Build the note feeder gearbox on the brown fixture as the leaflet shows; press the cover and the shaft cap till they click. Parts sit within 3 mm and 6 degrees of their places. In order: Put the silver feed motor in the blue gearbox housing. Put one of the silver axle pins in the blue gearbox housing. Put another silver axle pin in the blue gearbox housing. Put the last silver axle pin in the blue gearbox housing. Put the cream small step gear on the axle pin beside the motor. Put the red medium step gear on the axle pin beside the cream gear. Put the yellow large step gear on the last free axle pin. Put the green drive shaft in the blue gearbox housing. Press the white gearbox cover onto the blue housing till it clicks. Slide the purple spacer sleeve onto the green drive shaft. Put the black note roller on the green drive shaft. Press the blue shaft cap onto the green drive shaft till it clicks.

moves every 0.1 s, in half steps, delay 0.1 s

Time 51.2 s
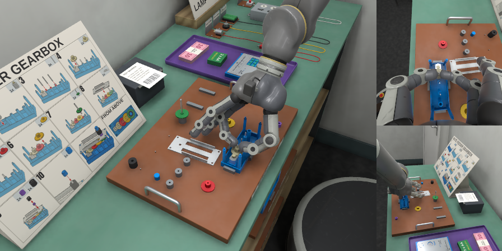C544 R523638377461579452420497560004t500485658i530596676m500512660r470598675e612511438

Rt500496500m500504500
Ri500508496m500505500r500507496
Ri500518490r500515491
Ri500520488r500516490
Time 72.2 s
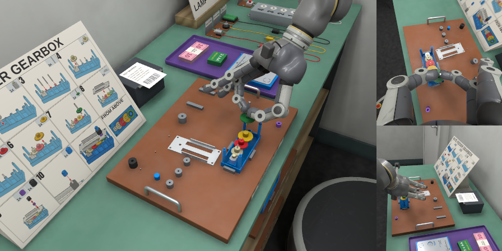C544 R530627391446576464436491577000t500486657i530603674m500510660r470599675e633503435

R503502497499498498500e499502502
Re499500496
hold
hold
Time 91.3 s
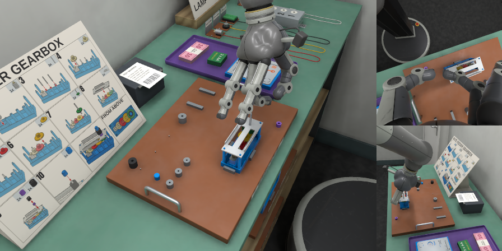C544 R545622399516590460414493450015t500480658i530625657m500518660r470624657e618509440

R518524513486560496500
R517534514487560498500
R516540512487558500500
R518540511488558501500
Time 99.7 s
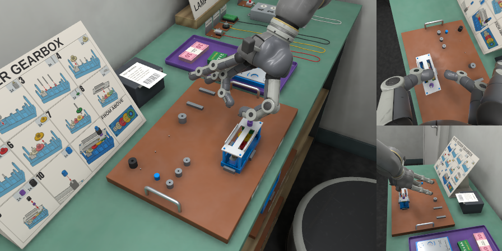C544 R520621389450580468441495580021t500477658i530624657m500521661r470624657e629501423

R460510491502520499500e468508489
R464510490502518499500e470506477
R466508491502518499500e473504470
R466508491502518499500e473504466
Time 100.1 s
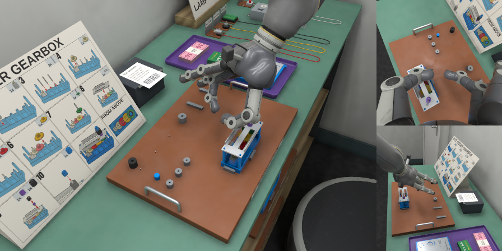C544 R511623387447581476453495588021t500477658i530624657m500521661r470624657e622503419

R466508491502518499500e475506464
R468508491501516498500
R466508491501516498500
R464508492502518499500
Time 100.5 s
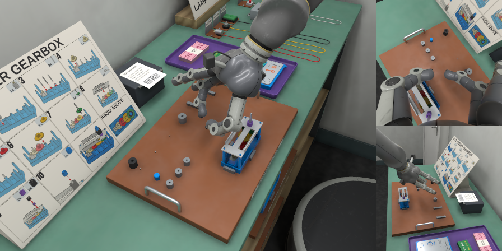C544 R504625386446582483464495593021t500477658i530624657m500521661r470624657e615505411

R464510490502520499500e474510453
R464510490502520499500
R462510490502518499500
R450512485501524498500e463524444
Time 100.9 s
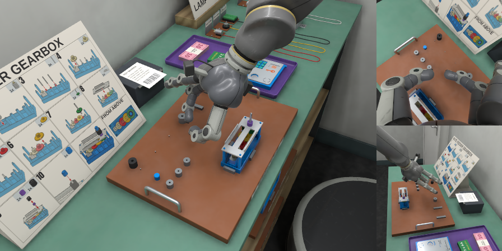C544 R495628383445583492478495597021t500477658i530624657m500521661r470624657e609508401

R435516484501532496500e450536435
R424520481501536496500e444546423
R418522476503540497500e441560413
R416522477503542497500e438572416
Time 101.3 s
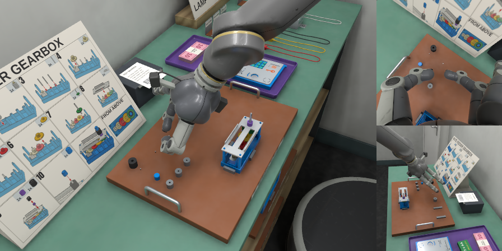C544 R479632380448585507504495600021t500477658i530624657m500521661r470624657e596518386

R419524478501540496500e437580427
R432526482499532498500
R456530486500522500500
R477524494500512500500
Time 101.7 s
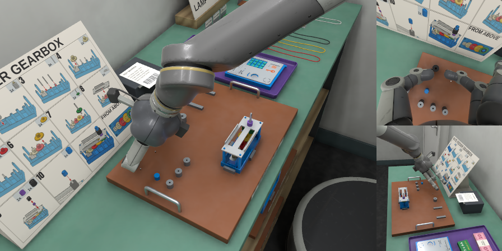C544 R464638376454587519529494596021t500477658i530624657m500521661r470624657e584534374

R491510498
R498502501501500502500
hold
hold
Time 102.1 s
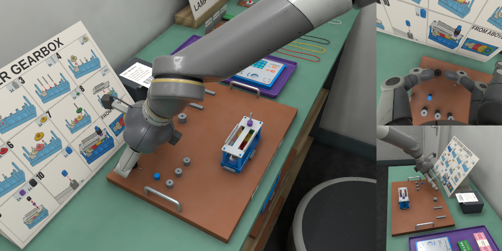C544 R463639376454586520531494595021t500477658i530624657m500521661r470624657e583536373

R502508499
R502514499
R502518499
R500518500
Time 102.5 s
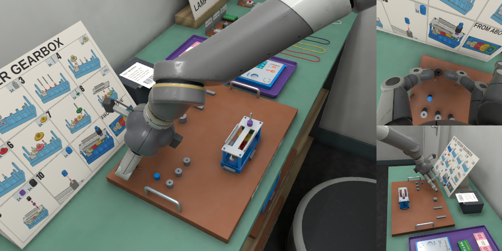C544 R463642376454586520531494595021t500477658i530624657m500521661r470624657e582537372

R500514500
R500510500
R501506502
hold
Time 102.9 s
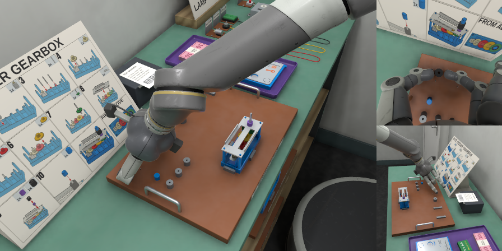C544 R463645376454586520530494595021t500477658i530624657m500521661r470624657e582538372

hold
hold
Rt500506500m500494500
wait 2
Rt500504500m500494499
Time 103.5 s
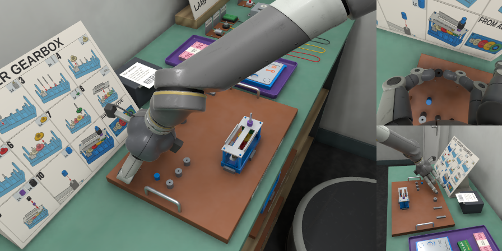C544 R463645376454586520530494595013t500481658i530624657m500517661r470624657e582538372

Rt500498500m500499499
Rt500500499i500498502m500496498r500498502
Rt500501498i500493506m500495497r500493506
hold
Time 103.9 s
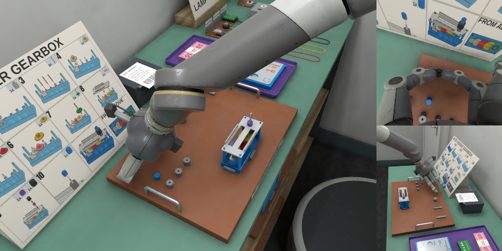C544 R463644376454586520530494595011t500481658i530624658m500515660r470624658e582538372

R500492500t500503498i500492506r500492506
R500476500t500502499i500492506m500497499r500492506
R502458501i500492506r500492506
R507442502i500494504r500494504
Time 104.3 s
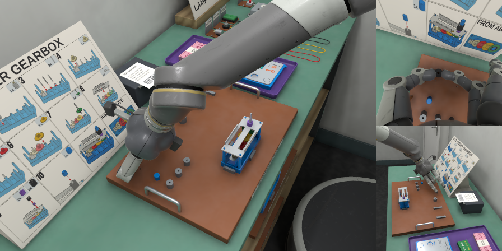C544 R463641376454586520530494595011t500480658i530614665m500515660r470614665e583535372

R520442505500498500500
R538454510500496500500
R559466516500494500500
R577474521498490499500
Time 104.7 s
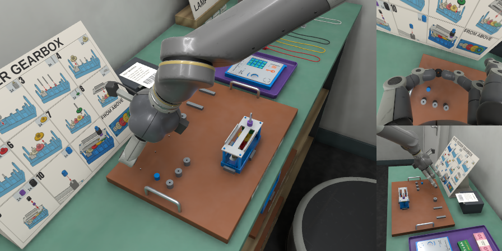C544 R469630377453586519528494596011t500480658i530609669m500515660r470609668e592525375

R590476524498490499500
R593476525499490498500
R592478523499490498500t500503499i500498501m500496498r500498501
R592478523499490498500i500496502m500495498r500496502
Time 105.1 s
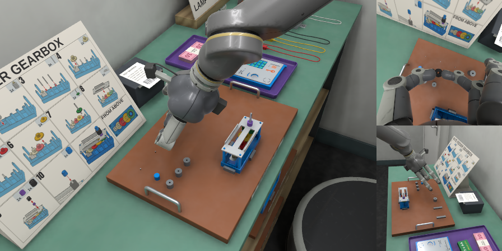C544 R489624382451586514520496598011t500480658i530609668m500515660r470609668e608511383

R593478525499490498500t500503498i500494504r500494504
R591478526498490499500t500504498i500493504m500494497r500493504
R591478526498490499500i500492504r500493504
R592478523499490498500i500493503r500493504
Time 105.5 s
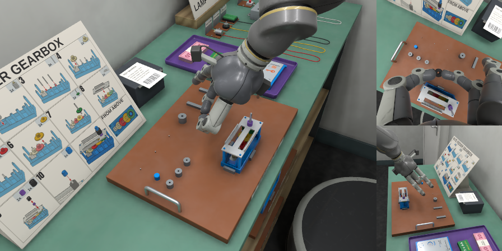C544 R510620387450586508512497599011t500481658i530603672m500515660r470603672e626502394

R587482520499490498500i500494503r500494503
R577488521499490498500
R558500519499492498500
R538516510
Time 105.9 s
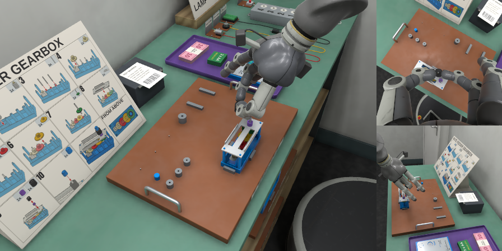C544 R528616391449586503504498600011t500481658i530596676m500515660r470596676e642498405

R520520503
Rt500503499i500504498m500496499r500503498
Ri500508496m500497499r500508496
R501500502i500511495r500510495
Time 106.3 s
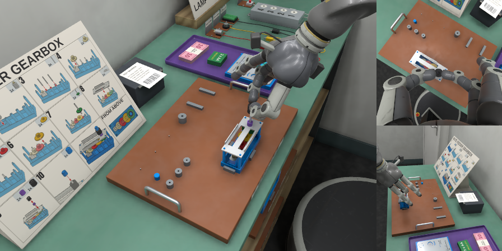C544 R532619392450587503503498600011t500481658i530597675m500515661r470597675e642498405

Rt500502499i500509495r500510495
R501502502i500507496m500496498
R501506502r500504497
R501510502
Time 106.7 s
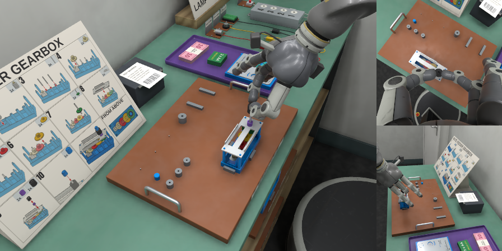C544 R532620392450587503503498600011t500481658i530608670m500515661r470608670e642498405

R500508500
R500508500
R500508500
R500510500
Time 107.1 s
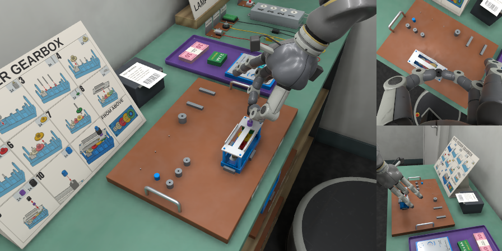C544 R532622392450587503503498600011t500481658i530609669m500515661r470609668e640498404

R500516500500498500500
R500520500
R500520500
R502518499
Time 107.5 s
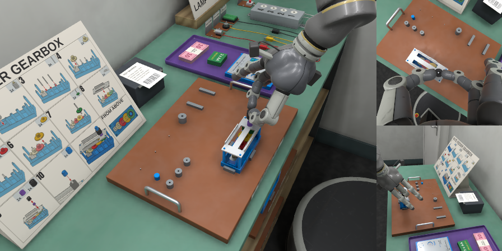C544 R532625392450587503502498600011t500481658i530609669m500515661r470609668e638498402

R502512501
R500506500
hold
hold
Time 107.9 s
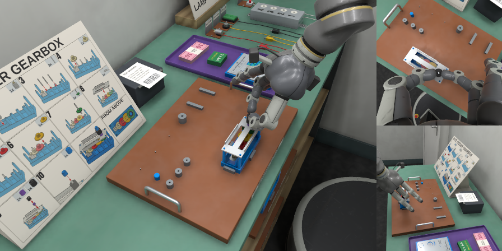C544 R532627392450587503502498600011t500481658i530609669m500515661r470609668e636499401

hold
Rt500503498i500499501m500495498r500499501
Rt500502499m500497499
Rt500501500i500499500m500499500
Rt500499500i500500499m500501500r500500499
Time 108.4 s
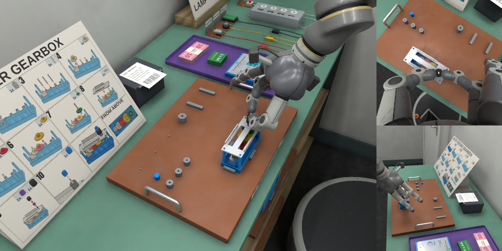C544 R532627392450587503502498600011t500481658i530608670m500515661r470608669e636499401

Rt500497500i500501499m500503500r500501499
Rt500496500m500504500
hold
Rt500499500i500506496m500503500r500506496
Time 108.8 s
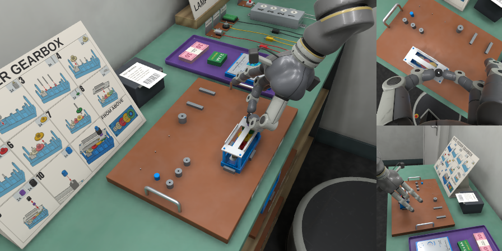C544 R532628392450587503502498600017t500478658i530609668m500518661r470609668e636499401

Ri500510493r500509494
R500494500t500501500i500512491r500510493
R498478501500502500500i500509493r500508494
R493462496500506500500t500501500i500507494m500498499r500508494
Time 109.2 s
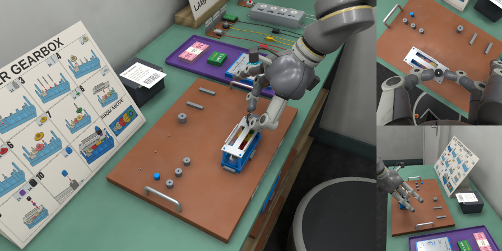C544 R532626392450587503503498600019t500478658i530620660m500520661r470619661e638498402

R478464488501512502500t500503499i500501499m500495498r500502499
R461478480503522503500t500501500i500503498m500499499r500503497
R437496468503536503500t500502499i500499501m500497499r500499501
R419506457504546505500t500501500i500502498m500501501r500502498
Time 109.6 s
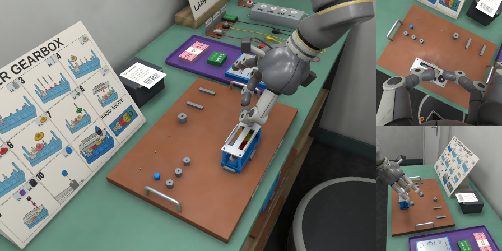C544 R523620388450586513521497598015t500479658i530624658m500517659r470623658e633500396

R411510453506550507500i500501499
R409508454506550507500
R412508455506548507500m500501500r500502498
R417510458506548507500
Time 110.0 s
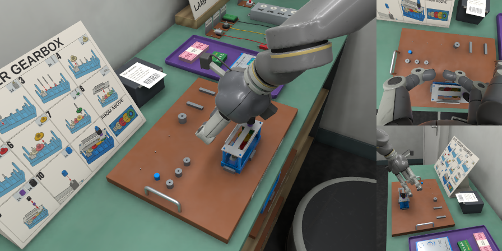C544 R503622379457583535556495582014t500480658i530625657m500518660r470622660e614511375

R424510460506544505500r500504496
R429508462506540505500
R432510466506536505500
R439516468505532503500
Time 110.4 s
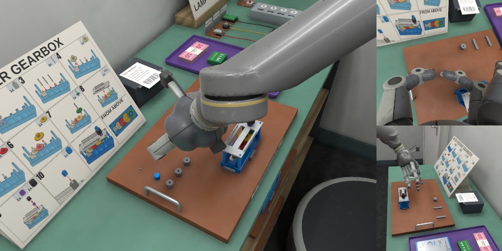C544 R487624371469580551580494559015t500480658i530625657m500518660r470622659e597530359

R444524473505530503500
R459542481503522503500
R478560488501512502500
R491558496501504502500
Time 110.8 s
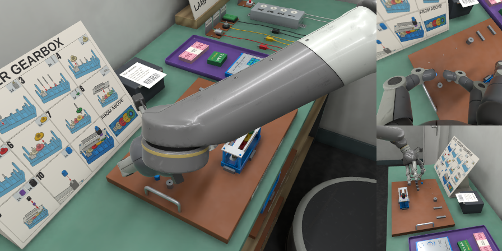C544 R478634366478579558590493544015t500480658i530625657m500518660r470622659e584550354

R496546499
R500526500
hold
hold
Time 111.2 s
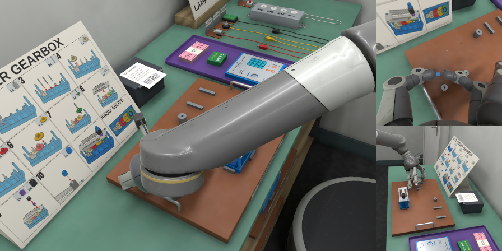C544 R478641366478578558590493544015t500480658i530625657m500518660r470622659e583553353

hold
R500508500
R500516500
R501518502
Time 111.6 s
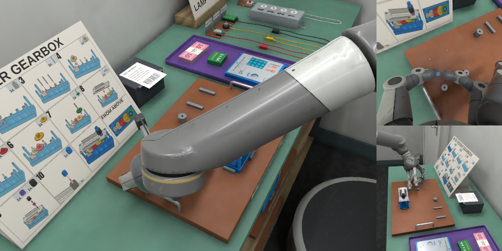C544 R478642366478579558590493544015t500480658i530625657m500518660r470622659e583554353

R501518502
R502514499
R502512499
hold
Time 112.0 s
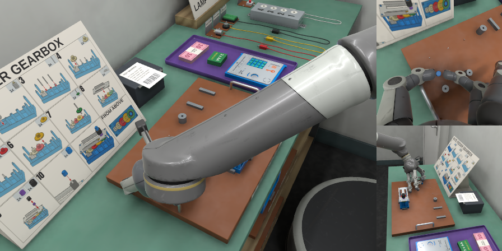C544 R478646366478578558590493544015t500480658i530625657m500518660r470622659e582556352

hold
Rr500503497
hold
Rt500504500m500496500
Rt500505500m500495500
Rm500495500r500503497
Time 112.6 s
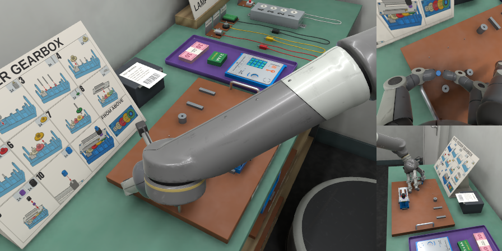C544 R478646366478579558590493544010t500482658i530625657m500516660r470622660e582556352

Rt500504500m500495500
Rt500503500m500495500
Rt500499500m500498499
Rt500501498i500496504m500496497r500501499
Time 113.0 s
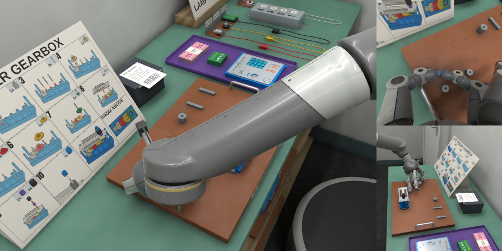C544 R478646366478579558590493544005t500485658i530625657m500513661r470621660e582556352

Rt500502498i500493506m500494496r500496503
R500498500t500502498i500493506m500496497r500493505
R500484500i500492506r500492506
R498466501t500503498i500492506m500495497r500492506
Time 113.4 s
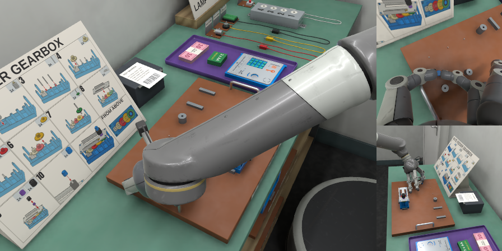C544 R478644366478579558590493544006t500484658i530618663m500512660r470613666e582555352

R499440502t500504498i500492506r500496503
R503422503t500503499i500492505m500496499r500501499
R517422508500494500500t500502499i500494504m500498499r500505496
R531436514500488500500i500497502r500507495
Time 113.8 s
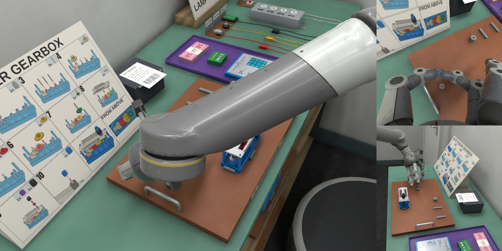C544 R479629367476579557589493546005t500484658i530608669m500513660r470606671e587546354

R547450524500482500500m500497499r500509494
R559464531500478500500m500497498
R571470536501476502500t500503498m500496498r500505496
R578470540501472502500i500499500r500501499
